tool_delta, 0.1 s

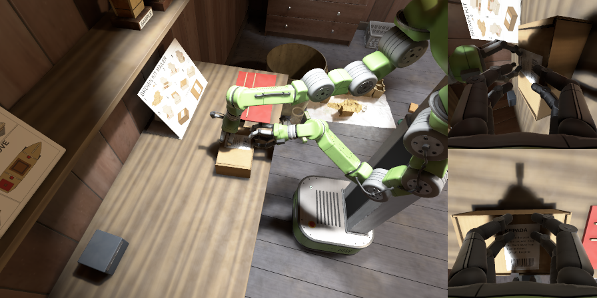R -17 897 676, -21 98 3, 17 0 99, 30, tips 18 -23 147, 18 23 147, -18 22 146, -18 -23 146. L 102 874 657, -92 37 15, 37 93 -6, 33, tips 19 25 147, 18 -24 147, -18 -25 147, -18 25 147. Base. Camera 996, -2 83 56, 100 3 0

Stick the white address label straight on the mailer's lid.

R498501504500500500501t500500500i500500500m500505502r500496502 L491498487493500500500t500500500i500499500m500500501r500501500 B500500500
